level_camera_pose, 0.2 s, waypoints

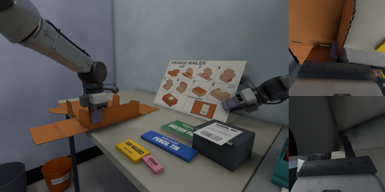R 352 187 597, -75 53 39, 65 50 58, 35. L -177 211 514, 0 100 1, 69 1 -72, 3. Base. Camera 260, 0 23 97, 100 -1 0
R588547399425553539565550558035 L456553378500600501569501428003 B500500500

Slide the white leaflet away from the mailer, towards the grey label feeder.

R593545391426555539566549557035 L456553378500600500569501428000
